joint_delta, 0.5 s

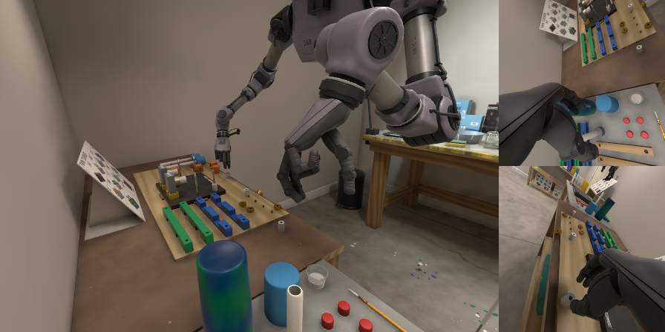R joints -34 54 94 97 -46 -85, 229 -458 86, 0 0 -100, 50 87 0, 31, tips 14 24 125, 23 70 125, 5 70 126, -11 40 66, -27 38 59. L joints 9 20 119 31 -103 -49, 450 343 298, 4 38 -93, -52 80 30, 65, tips 15 -7 125, 24 -86 125, 5 -87 125, -11 -40 66, -27 -37 60. Torso joints 796. Base. Camera 732 585 466, -49 -81 -32, -84 53 -5

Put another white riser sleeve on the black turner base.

R555436432463454460499t501502500i500499500m500499500r500500500l500500499 L500500500500500500501t500500500i500500500m500499500r500500499l500500500 B500500500
